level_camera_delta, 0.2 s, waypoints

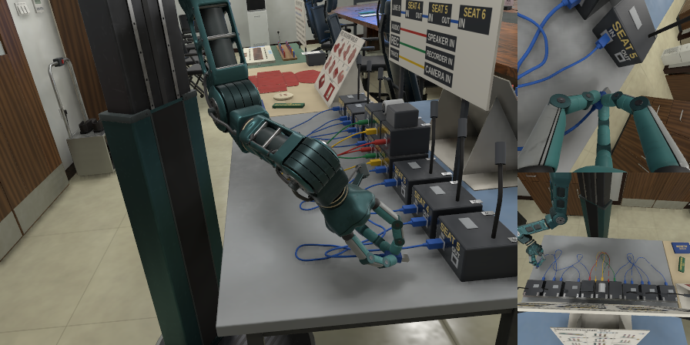R 188 443 571, 66 75 -11, 23 -33 -92, 6, tips 0 -15 151, 4 2 147, -13 8 151. Base. Camera 508, -4 43 90, 99 10 0

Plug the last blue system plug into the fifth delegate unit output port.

R536513502499487496504t498527482i491493494m530474470 B500500500
